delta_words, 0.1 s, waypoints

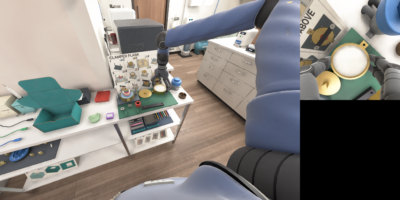R 83 517 660, 0 100 0, 83 0 -55, 99, tips 0 -62 177, 15 60 178, -15 60 178. Camera 558, 0 71 71, 100 0 0

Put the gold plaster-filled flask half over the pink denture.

R up 11 away 1 tipaway 0 close 15t500523499i500481499m500481499
